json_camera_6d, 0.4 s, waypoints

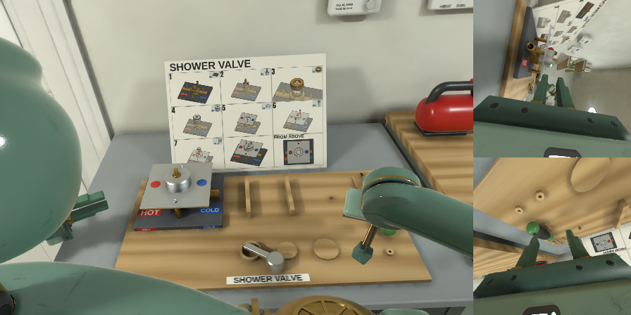R 269 116 669, 23 28 93, -94 -17 28, 54. L -289 93 706, 90 -30 31, -5 -78 -62, 18. Base. Camera 599, -5 -78 -62
{"right": {"position": [0.269, 0.116, 0.669], "rotation": [-0.237, 0.946, -0.221, -0.944, -0.171, 0.283], "gripper": 0.054}, "left": {"position": [-0.289, 0.093, 0.706], "rotation": [-0.432, -0.542, 0.721, -0.046, -0.785, -0.618], "gripper": 0.018}, "base": [0.000, 0.000, 0.000]}

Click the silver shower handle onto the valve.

{"right": {"position": [0.195, 0.133, 0.652], "rotation": [-0.644, 0.723, -0.249, -0.695, -0.417, 0.586], "gripper": 0.054}, "left": {"position": [-0.290, 0.093, 0.707], "rotation": [-0.432, -0.542, 0.721, -0.045, -0.785, -0.618], "gripper": 0.018}, "base": [0.000, 0.000, 0.000]}
